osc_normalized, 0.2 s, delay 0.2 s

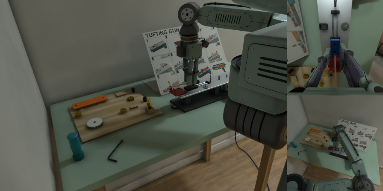R 602 -189 116, 0 -1 -100, -99 17 0, 21. Base. Camera 58 382 457, 75 -48 -46, -58 -81 -9

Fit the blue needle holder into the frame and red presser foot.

[0.000, 0.000, -0.028, 0.000, 0.000, 0.000, 1.00, 0.000, 0.000, 0.000]
